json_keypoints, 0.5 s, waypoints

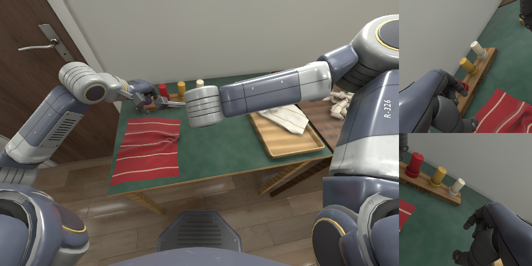R 449 -15 163, 13 -4 -99, 98 -14 14, 26, tips 15 18 125, 15 76 126, 6 43 75, -10 40 66, -22 39 60. L 502 179 164, 14 -4 -99, -90 41 -14, 26, tips 15 -18 124, 15 -75 126, 7 -43 75, -10 -40 66, -22 -39 60. Base. Head 0 55. Camera 105 2 557, 57 0 -82, 0 -100 0
{"right": {"points": [432.7, -10.3, 281.9, 426.2, -11.4, 159.9, 471.5, -17.8, 166.3], "thumb": [14.6, 18.1, 124.8], "index": [15.0, 75.5, 125.6], "middle": [6.5, 43.1, 74.6], "ring": [-9.7, 39.9, 66.1], "little": [-21.7, 38.7, 59.5]}, "left": {"points": [485.3, 184.5, 282.6, 480.9, 188.6, 160.6, 522.4, 169.7, 167.2], "thumb": [14.8, -18.3, 124.2], "index": [15.1, -75.3, 125.7], "middle": [6.6, -43.5, 74.5], "ring": [-9.6, -39.9, 65.7], "little": [-21.6, -39.3, 59.5]}, "base": [0.0, 0.0, 0.000], "head": [0.000, 0.959]}

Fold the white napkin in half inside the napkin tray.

{"right": {"points": [433.9, -11.2, 281.3, 427.4, -12.2, 159.3, 472.7, -18.6, 165.7], "index": [14.9, 75.8, 125.6], "middle": [6.5, 43.2, 74.7], "ring": [-9.7, 39.8, 66.1], "little": [-21.5, 38.7, 59.5]}, "left": {"points": [486.5, 183.6, 282.0, 482.0, 187.8, 159.9, 523.6, 168.8, 166.5], "thumb": [14.7, -18.4, 125.0], "index": [15.1, -75.0, 125.6], "middle": [6.6, -43.5, 74.2], "little": [-21.5, -39.3, 59.6]}, "base": [35.2, -54.4, -0.170]}
